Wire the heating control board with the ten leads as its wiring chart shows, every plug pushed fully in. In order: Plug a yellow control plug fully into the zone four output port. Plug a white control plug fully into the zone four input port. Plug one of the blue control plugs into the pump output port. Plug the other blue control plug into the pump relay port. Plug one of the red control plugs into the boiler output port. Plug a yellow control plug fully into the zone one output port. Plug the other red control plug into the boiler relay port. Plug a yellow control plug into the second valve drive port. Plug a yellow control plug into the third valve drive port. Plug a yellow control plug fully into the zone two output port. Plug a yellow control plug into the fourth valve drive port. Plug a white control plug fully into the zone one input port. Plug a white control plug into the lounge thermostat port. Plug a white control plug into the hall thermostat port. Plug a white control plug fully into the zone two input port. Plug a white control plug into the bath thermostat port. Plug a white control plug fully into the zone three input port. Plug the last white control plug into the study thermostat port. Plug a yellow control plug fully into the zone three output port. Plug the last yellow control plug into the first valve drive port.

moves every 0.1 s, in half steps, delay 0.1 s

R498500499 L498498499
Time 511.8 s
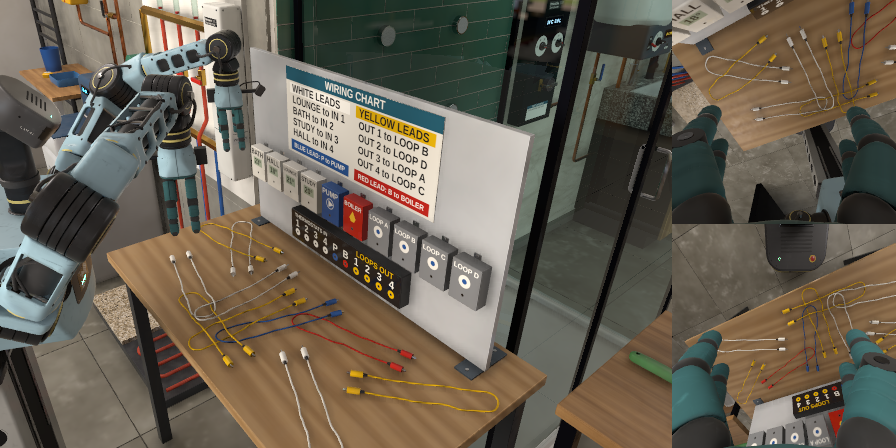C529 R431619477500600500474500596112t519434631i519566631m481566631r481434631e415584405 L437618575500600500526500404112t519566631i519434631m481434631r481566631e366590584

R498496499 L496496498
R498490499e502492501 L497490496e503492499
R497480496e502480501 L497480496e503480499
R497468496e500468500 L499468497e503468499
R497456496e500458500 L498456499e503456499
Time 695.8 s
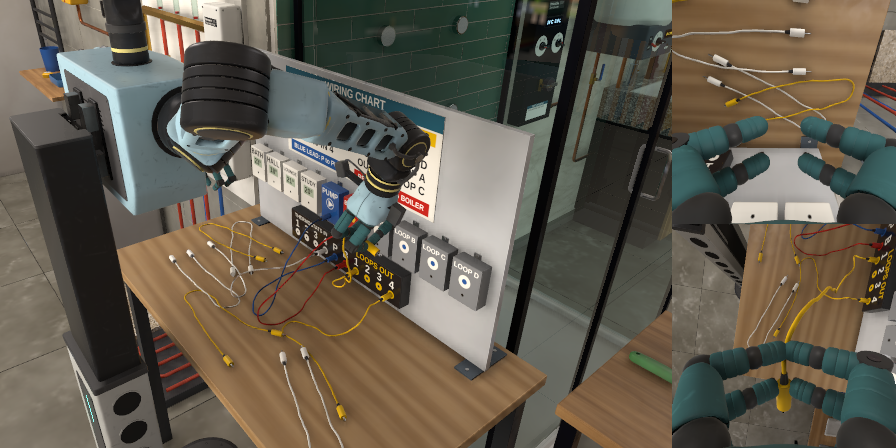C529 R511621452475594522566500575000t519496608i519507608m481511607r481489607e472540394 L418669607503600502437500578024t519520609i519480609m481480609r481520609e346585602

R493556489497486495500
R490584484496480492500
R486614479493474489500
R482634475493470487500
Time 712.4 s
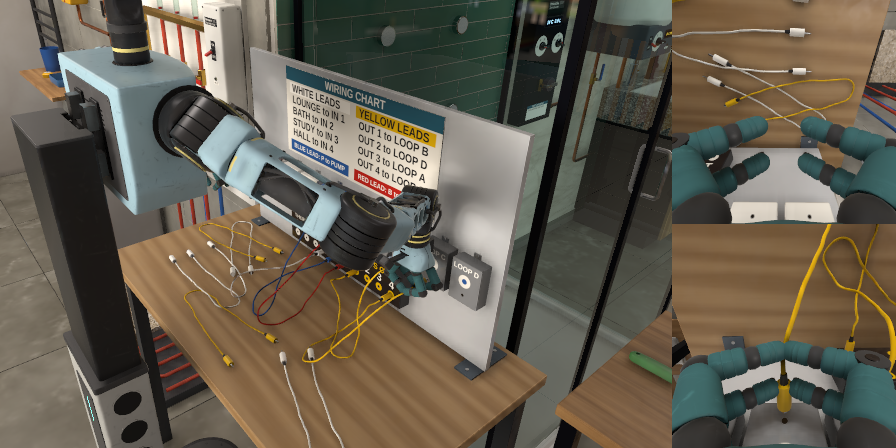C529 R543675490501600501438500578000t519495608i519506608m481511607r481489607e509599423 L418669607503600502437500578024t519520609i519480609m481480609r481520609e346584602

hold
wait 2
R500500503
R503498505500500497500
R505498507
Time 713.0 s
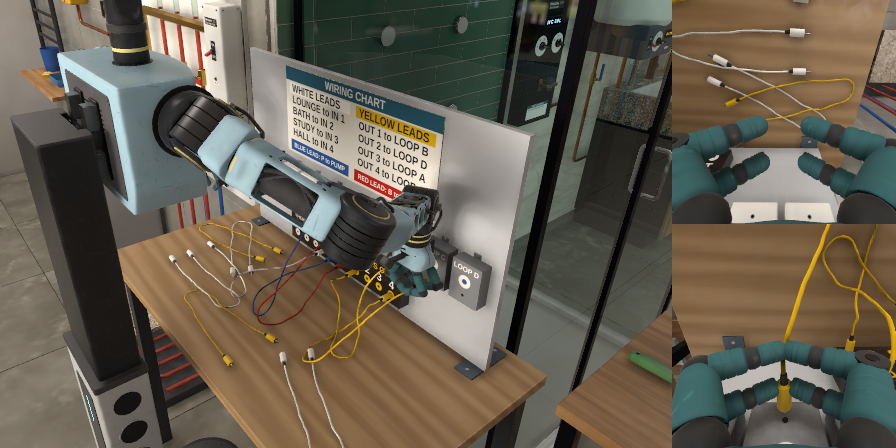C529 R544675490501600501438500578000t519495608i519506608m481511607r481489607e509599424 L418669607503600502437500578024t519520609i519480609m481480609r481520609e346585602

R506498505
R506498505500500500500
R509498505
R508498506
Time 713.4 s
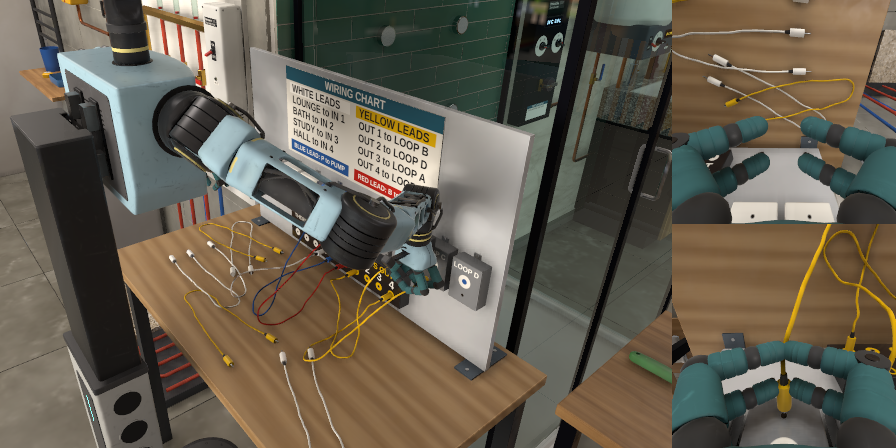C529 R545675491502600501438500578000t519495608i519506608m481511607r481489607e510599425 L418669607503600502437500578024t519520609i519480609m481480609r481520609e346585602

R509498507
R511498509
R512498510
R516496512
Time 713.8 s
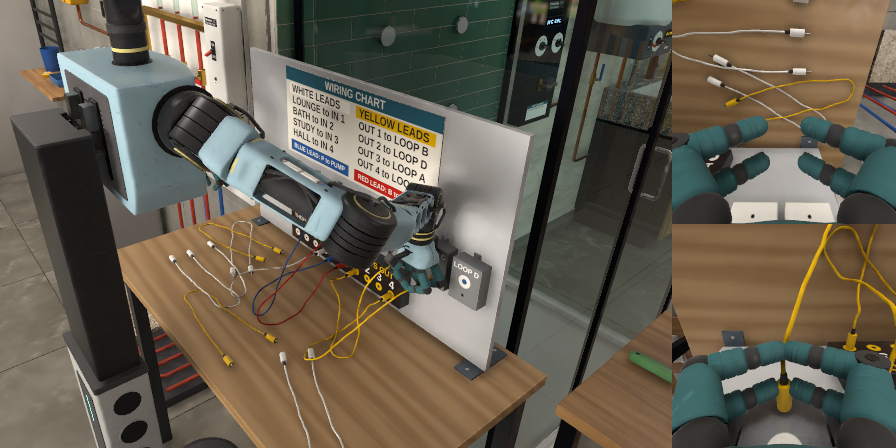C529 R546675492501600501438500578000t519495608i519506608m481511607r481489607e510600427 L418669607503600502437500578024t519520609i519480609m481480609r481520609e346585602

R519498515
hold
hold
R503500502
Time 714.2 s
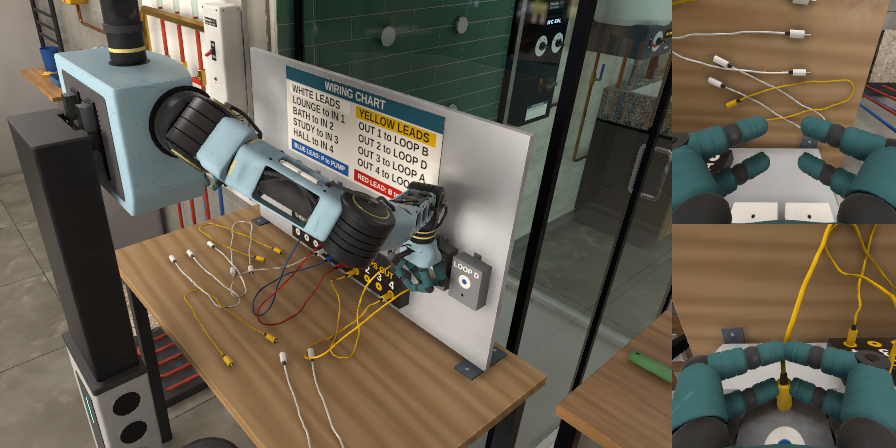C529 R548675493501600501438500578000t519495608i519506608m481511607r481489607e510601429 L417669607503600502437500578024t519520609i519480609m481480609r481520609e346585602

R497500498
R495500496
hold
hold
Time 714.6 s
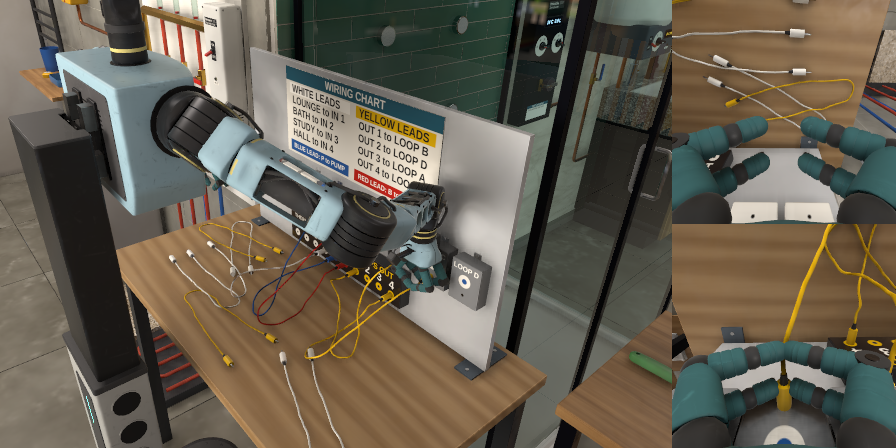C529 R547675493502600501438500578000t519495608i519506608m481511607r481489607e510600428 L418669607503600502437500578024t519520609i519480609m481480609r481520609e346585602

hold
hold
hold
hold
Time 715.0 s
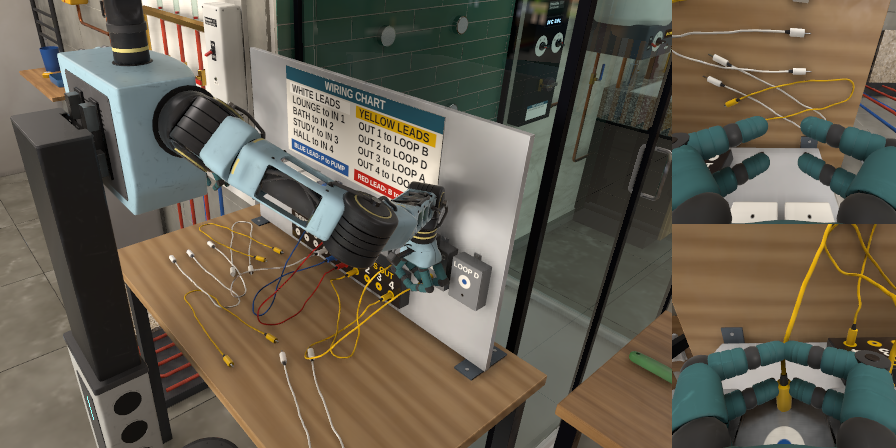C529 R547675493501600501438500578000t519495608i519506608m481511607r481489607e510600428 L418669607503600502437500578024t519520609i519480609m481480609r481520609e346585602

Rt500510490i500484484m500485487r500516487
Rt500501496i500495493m500493494r500507494
Rt500489500i500509499m500504500r500496500
Rt500486501i500514501m500509502r500492502
Rt500487502i500515502m500509502r500491502
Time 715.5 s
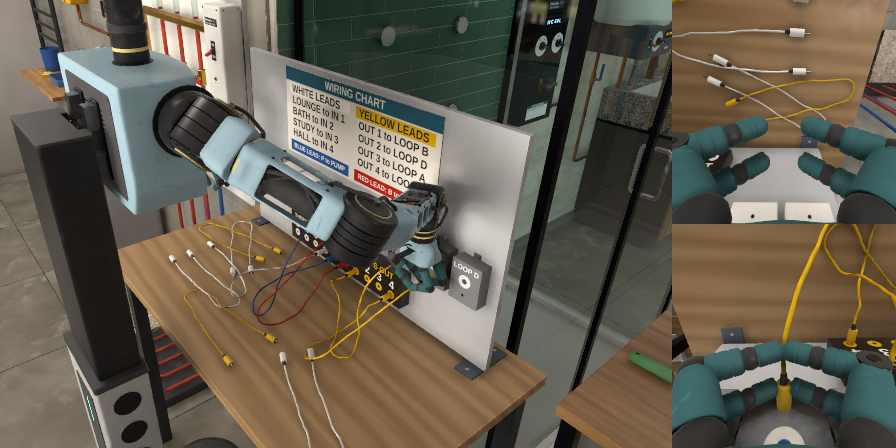C529 R547675493501600501438500578000t519492607i519507607m481512607r481487607e510600428 L418669607503600502437500578024t519520609i519480609m481480609r481520609e345584602

Ri500509502m500507502r500493502
Rt500498501m500503501r500497501
hold
Rm500499500r500501500
